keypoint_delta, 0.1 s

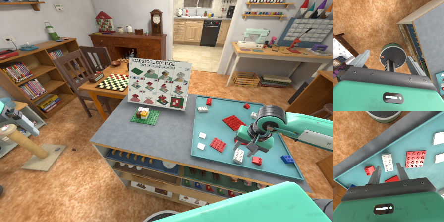R 338 495 272, 0 100 1, -83 -1 56, 46. L -449 295 189, 0 100 -1, 81 0 58, 110. Base. Camera 560, 0 68 73, 100 0 0

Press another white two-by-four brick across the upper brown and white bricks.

R502513501499499499500499500 L500500500 B500500500
